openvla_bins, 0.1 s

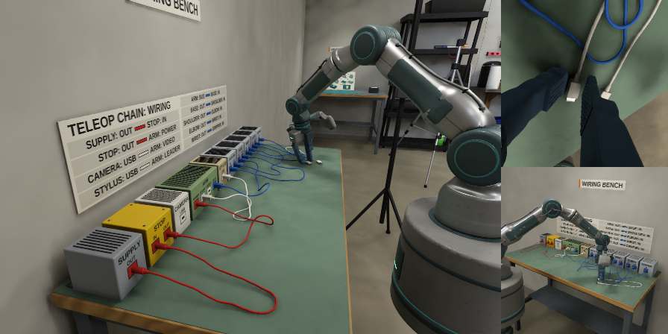R 252 -35 1276, 26 86 44, 87 -40 28, 23. Base. Camera 1239, 0 -94 -34

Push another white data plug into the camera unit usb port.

128 130 128 127 128 127 54 128 128 128
